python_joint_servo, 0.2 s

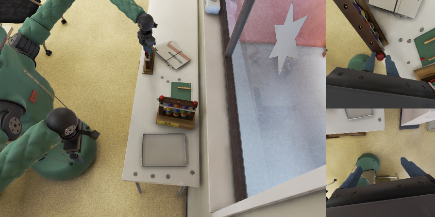R joints 7 118 20 128 129 -92 42, 470 -403 385, 0 0 -100, 0 -100 0, 110. L joints 119 49 -115 105 107 -83 87, 758 260 190, 0 0 -100, 59 -81 0, 29. Torso joints 452. Base. Camera 731 -736 1221, 7 49 -87, 99 -10 3
right.servo_j([0.120, 2.061, 0.358, 2.227, 2.246, -1.614, 0.732])
right.gripper.move(0.110)
left.servo_j([2.077, 0.852, -2.006, 1.838, 1.870, -1.441, 1.522])
left.gripper.move(0.029)
torso.move(0.452)
base.move(0.000, 0.000, 0.000)

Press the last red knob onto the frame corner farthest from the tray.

left.servo_j([2.089, 0.850, -1.998, 1.832, 1.883, -1.456, 1.519])
